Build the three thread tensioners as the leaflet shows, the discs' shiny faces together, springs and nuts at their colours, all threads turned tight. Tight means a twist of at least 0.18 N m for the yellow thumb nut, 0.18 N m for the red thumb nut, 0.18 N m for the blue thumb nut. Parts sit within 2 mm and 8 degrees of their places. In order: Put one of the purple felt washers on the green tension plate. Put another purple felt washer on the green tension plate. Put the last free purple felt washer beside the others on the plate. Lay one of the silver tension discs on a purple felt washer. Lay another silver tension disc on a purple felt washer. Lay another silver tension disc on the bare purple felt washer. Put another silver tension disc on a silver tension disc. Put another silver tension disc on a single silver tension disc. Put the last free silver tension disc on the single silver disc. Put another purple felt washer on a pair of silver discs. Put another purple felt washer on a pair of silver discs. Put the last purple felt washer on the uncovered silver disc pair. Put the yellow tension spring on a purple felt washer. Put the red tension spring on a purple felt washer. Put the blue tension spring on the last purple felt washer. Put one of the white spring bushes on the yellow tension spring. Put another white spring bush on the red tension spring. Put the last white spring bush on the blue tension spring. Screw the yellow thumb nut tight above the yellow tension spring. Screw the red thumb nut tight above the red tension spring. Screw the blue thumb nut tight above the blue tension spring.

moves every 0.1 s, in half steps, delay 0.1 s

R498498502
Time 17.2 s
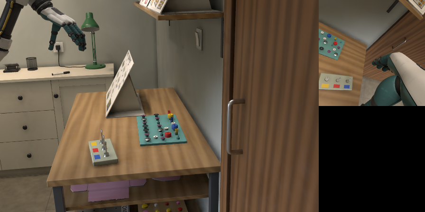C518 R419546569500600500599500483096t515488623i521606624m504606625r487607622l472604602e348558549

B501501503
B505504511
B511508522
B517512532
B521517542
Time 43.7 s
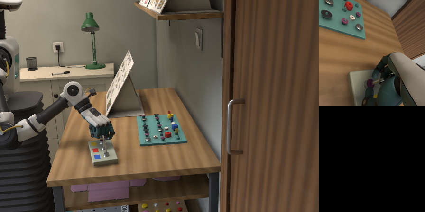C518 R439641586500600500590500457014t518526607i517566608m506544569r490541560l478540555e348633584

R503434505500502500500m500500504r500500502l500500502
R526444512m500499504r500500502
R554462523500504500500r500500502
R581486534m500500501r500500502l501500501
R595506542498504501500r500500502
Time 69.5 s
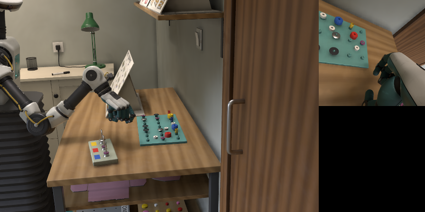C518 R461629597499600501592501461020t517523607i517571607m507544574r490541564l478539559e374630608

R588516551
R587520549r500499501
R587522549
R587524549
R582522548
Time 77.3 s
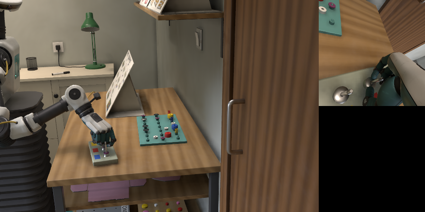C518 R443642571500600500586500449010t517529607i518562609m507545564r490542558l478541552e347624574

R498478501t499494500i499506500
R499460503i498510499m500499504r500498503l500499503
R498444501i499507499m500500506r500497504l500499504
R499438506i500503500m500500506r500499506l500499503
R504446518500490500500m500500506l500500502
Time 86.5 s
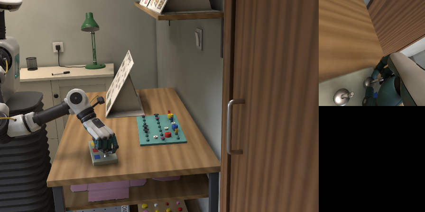C518 R447643556499600500583500444010t518528607i518563608m507544565r490542558l478541552e349618570

hold
hold
Ri501496498
R499494503t499501499i500498499
Rt500499500i500501500
R497492502t500497500i500503500
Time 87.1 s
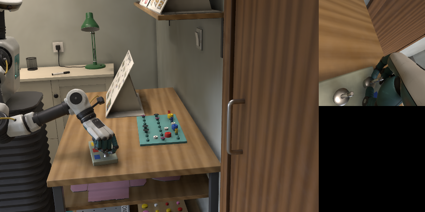C518 R447642556499600500583500444010t518529607i518564608m507544565r490542558l478541552e349618570

R497478502t500494502i500505500
R498462501t500495501i499507500m500499504r500500502l500499502
R498444501t499497499m500500506
R500436507m500499507r500498506l501497504
R513444528m500500505
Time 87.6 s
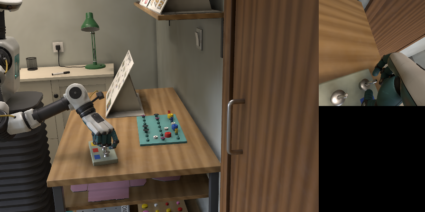C518 R447636556499600500583500444019t517523608i517570608m507544568r490542559l478541553e350615568

R530462555m500500504r500499505l501498503
R544482578r500500502l500500502
R553496592r500500502
R553506596l500500501
R552510597l500500501
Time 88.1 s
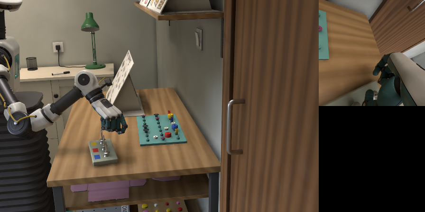C518 R455628570500600500583501444020t516523606i517571608m507544574r490540565l479538558e368623587

R550512594499502498500l500500501
R550516594
R550518591l500501501
R552520595
R551520593
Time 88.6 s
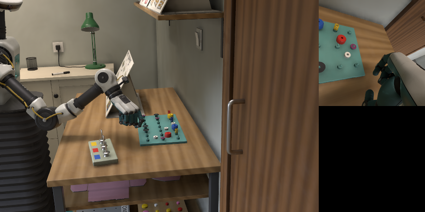C518 R470633595500600500582500443020t516523606i517571608m507544574r490540566l479539559e381626617

R549522590
R537518571
R525512548
R510506524
hold
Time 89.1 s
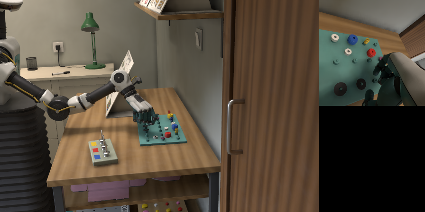C518 R481639615500600500582500443020t516523606i517571608m507544574r490540566l478539559e387621635

R498496501
hold
R498498501
R498516501
R498530501
R497532499
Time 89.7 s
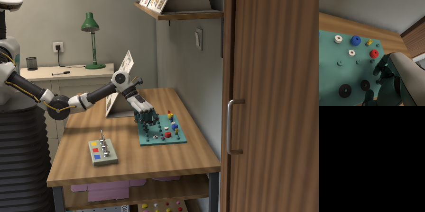C518 R482640616500600500582500443020t516523606i517571608m507544574r490540566l478539559e387622636

R497520502
R497510502
hold
hold
hold
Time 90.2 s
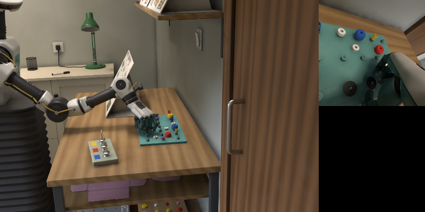C518 R482646616500600500582500443020t516523606i517571608m507544574r490540566l478539559e385624635

Rt501505500i501494499
hold
hold
Ri500495500
Rt500501500i500496500
Rt500501500i500496500
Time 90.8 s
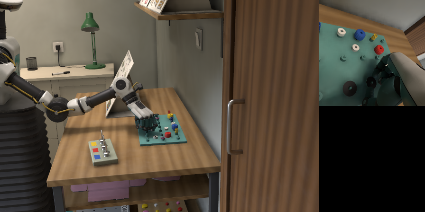C518 R482646616500600500582500443011t517528606i518564608m507544574r490540566l478539559e385624635

Rt500499500i500499500
Rt500502499i501498499m500500498r500501498l501500498
R498494501m500500497r500500497
R498486501t500504498i501496498m500500497l501500497
R492472498m500500497r500500497
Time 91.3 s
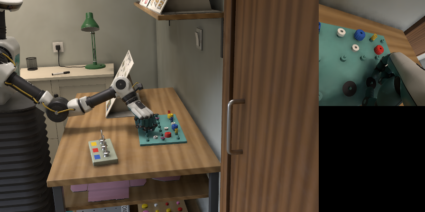C518 R482646616500600500582500443011t518528606i518564608m507544572r490540564l479539558e385623635

R482460490500496500500i500495498m500500497r500500497l500500498
R461452475500492500500t500503499m500500497r500500497l500500498
R438450458500490500500
R423454449500488500500m500500497r500501497l500501498
R416460444500488500500
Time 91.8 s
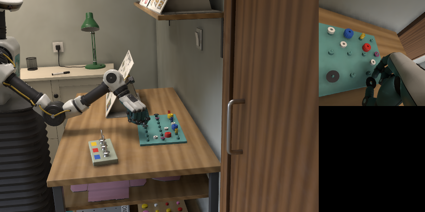C518 R472636609500600500585500448010t518529607i518564608m507544568r490540560l479539555e383626630

R412466442501490502500
R412472439501490502500m500501498r499501499l500501499
R413480441501490502500
R413488441500488500500
R423494449500490500500
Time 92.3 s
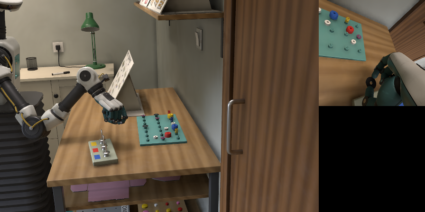C518 R450629593501600500590499456011t518529607i518564608m507545564r490541558l478541553e369633606

R441500462501492502500
R460502478501494502500
hold
R497498502
hold
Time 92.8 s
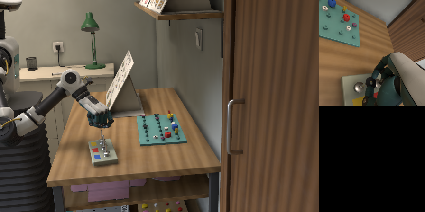C518 R439630586500600500592500462011t518529607i518564608m507545564r490542558l478541553e351626578

hold
R498502501
R497506502
R497510502
R498510501
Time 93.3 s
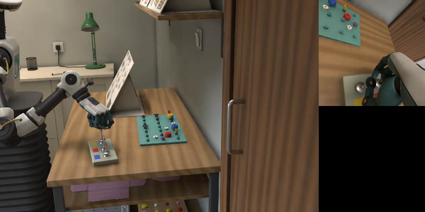C518 R439631586500600500592500461011t518529607i518564608m507545564r490542558l478541553e351626578

hold
hold
hold
R498510504
R498524504
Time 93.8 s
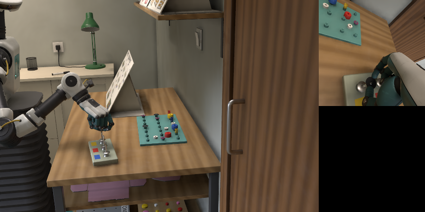C518 R439633586500600500592500461011t518529607i518564608m507545564r490542558l478541553e350627579

R498534501
R498532501
R498524501
R499512503t498503498r500501499
R499504503
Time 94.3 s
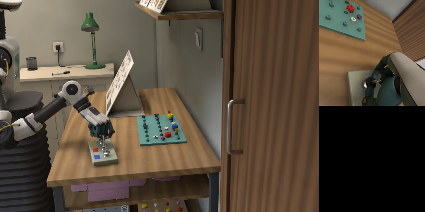C518 R439641586500600500592500461011t518529607i518564608m507545564r490542558l478541553e347630581

hold
hold
R497494502t500502499i501496499
Rt500501500i500499500
Rt500499500i500501500
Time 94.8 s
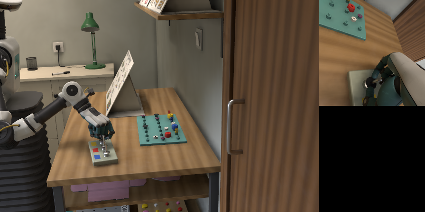C518 R439641586500600500592500461011t517529607i518564608m507545564r490542557l478541553e346631581

R499492503t500496500i500503500
R499480503t499494500i499506500
R498466501i499507499m500499504r500499504l500498502
R498450501m500500506l500499504
R503440505i500502499m500500506
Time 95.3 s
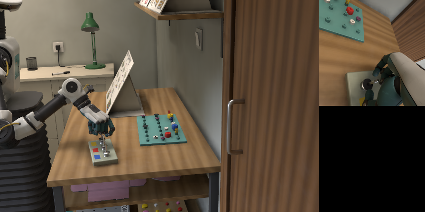C518 R439637586500600500592500461019t516523607i517570608m507544566r490542559l478540554e347629580

R522448524t501500499m499500506r500500502l500500503
R543464546500498500500r500500502
R560484566r500500502l501500502
R572500578498498501500m500500501r500500502
R574510581498498501500r500500502
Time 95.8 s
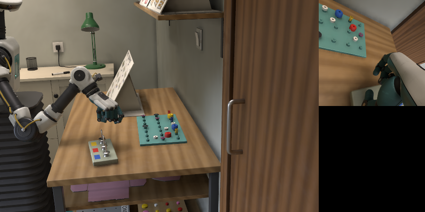C518 R449628596500600501593500462020t517523606i517571607m506544573r490541563l478540558e365632598

R573516579r500500502l500500501
R572520577499498498500l500499501
R573522579r500499501
R575526578499498498500r500499501
R571528576
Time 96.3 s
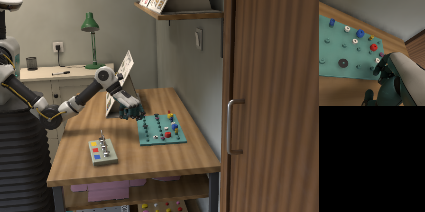C518 R470634617499600500593501464020t517523606i517571607m506544574r490541565l478539559e380630629

R556524559
R537516540
R517508520501500497500
R504500507
hold
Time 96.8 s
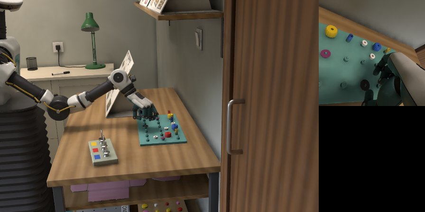C518 R481639628500600500594500465020t517523606i517571607m506544574r490540566l478539559e385623640

hold
hold
R498516501
R498532501
R497534499
R498520501
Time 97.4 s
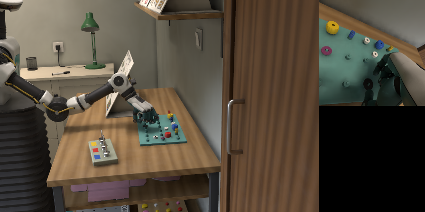C518 R481644628500600500594500465020t517523606i517571607m506544574r490540566l478539559e384625640

R497510502
hold
R498496501
hold
Rt500505500i500495500
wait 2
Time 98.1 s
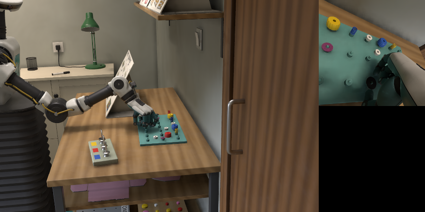C518 R481646628500600500594500465019t517523606i517570607m506544574r490540566l478539559e383626640

Ri500495500
Rt500501500
Rt500501500i500495500
Rt501503500i501495500m500500501
Rt500504500i500500501
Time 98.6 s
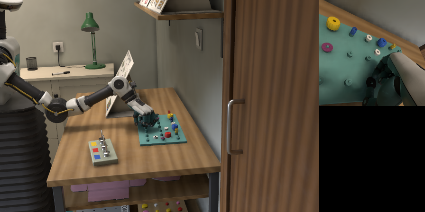C518 R481646628500600500594500465011t517528606i518564608m506544574r490540566l478539559e383626640

Rt500501499i500498499m500499500
Rt500503498i500496498m500500497r500500497l501501498
hold
R498490501t500504499i501495498m500500497r500500497l501501497
R496480500m500500497r500500497
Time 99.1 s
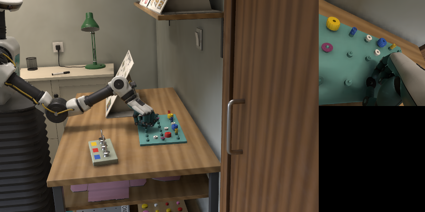C518 R481646628500600500594500465010t517529606i518563608m506544572r490540564l479540558e383626640

R488466489500502500500m500500497l500500498
R477456472500504500500m500500497r500500497l500500498
R460452445500508500500m500500497r500500497l500500498
R448456424500508500500
R440462412500508500500t500504498m500500497r500501498l500501498
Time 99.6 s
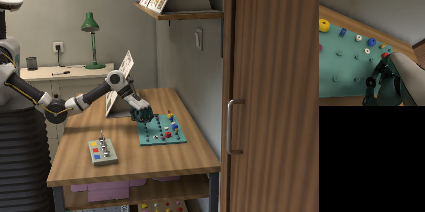C518 R476638621500600500592500462009t517529607i518563608m506544568r490540560l479540555e383626636

R436466410500508500500
R436472410499508503500
R438476412499508503500m500501499r500501499
R435478408500508500500
R434482407500506500500
